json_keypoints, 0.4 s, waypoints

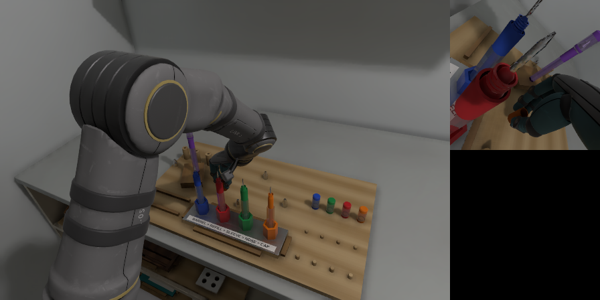R 473 71 863, 0 0 -100, 34 94 0, 8, tips 12 29 104, 20 48 106, 5 51 105. Base. Camera 23 -215 1354, 69 42 -59, 46 -89 -9
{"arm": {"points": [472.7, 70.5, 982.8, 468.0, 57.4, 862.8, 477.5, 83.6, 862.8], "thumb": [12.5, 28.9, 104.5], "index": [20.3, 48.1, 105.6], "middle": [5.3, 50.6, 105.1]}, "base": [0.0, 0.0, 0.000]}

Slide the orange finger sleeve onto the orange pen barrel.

{"arm": {"points": [445.4, 14.4, 1059.9, 443.3, 6.8, 939.8, 449.3, 25.9, 940.1], "thumb": [14.4, 39.8, 101.5], "index": [18.4, 41.8, 103.5], "middle": [5.1, 46.9, 103.4]}}
